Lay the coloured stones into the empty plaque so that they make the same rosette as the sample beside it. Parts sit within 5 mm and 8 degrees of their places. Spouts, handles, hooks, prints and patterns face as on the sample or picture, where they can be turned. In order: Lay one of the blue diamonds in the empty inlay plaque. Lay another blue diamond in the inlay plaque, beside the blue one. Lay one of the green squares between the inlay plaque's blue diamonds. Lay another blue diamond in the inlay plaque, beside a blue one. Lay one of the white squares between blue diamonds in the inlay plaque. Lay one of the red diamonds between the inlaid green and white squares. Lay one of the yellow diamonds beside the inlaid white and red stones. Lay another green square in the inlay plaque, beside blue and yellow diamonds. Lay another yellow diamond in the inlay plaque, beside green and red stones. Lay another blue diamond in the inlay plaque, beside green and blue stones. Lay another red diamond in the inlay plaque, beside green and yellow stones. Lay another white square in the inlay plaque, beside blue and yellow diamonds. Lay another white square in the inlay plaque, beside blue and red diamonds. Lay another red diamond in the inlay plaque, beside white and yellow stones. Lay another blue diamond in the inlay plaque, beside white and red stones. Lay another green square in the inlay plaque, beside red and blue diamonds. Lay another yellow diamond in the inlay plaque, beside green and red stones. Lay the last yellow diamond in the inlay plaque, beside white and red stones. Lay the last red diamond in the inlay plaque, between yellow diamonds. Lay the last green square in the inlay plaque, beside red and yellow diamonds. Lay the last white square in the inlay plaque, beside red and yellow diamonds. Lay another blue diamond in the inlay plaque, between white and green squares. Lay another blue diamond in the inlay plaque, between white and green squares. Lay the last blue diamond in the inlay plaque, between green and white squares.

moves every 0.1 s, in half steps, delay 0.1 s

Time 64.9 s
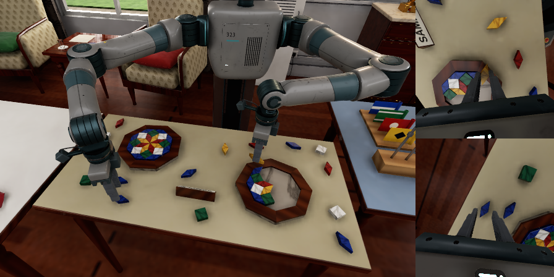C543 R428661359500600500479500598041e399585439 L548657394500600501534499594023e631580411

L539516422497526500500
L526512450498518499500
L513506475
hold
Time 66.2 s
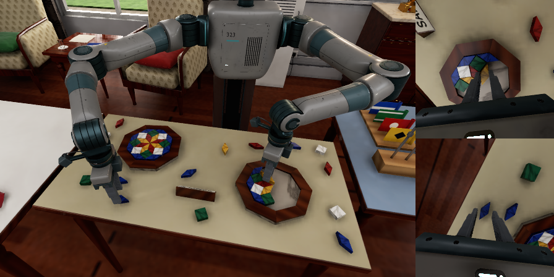C543 R428666359500600500479500598041e399588439 L555663379500600500548500588023e633585412

R502514501
R500510503 L498504499
hold
hold
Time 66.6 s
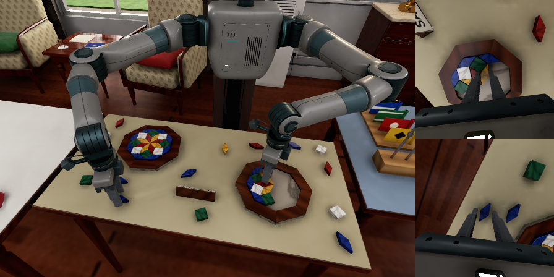C543 R429669359500600500480500598041e400589439 L554665379500600500548500588023e632586411

hold
R502496501500500500460 L500498503499500502510
L500498503499500502507
hold
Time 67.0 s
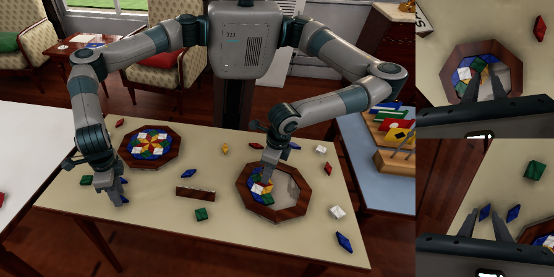C543 R429670359500600500480500598033e400589439 L554665379500600500548500588033e632586411

L503498502
R503484502 L503490502
R506462502 L502476504
R519446501 L501468508500496500500
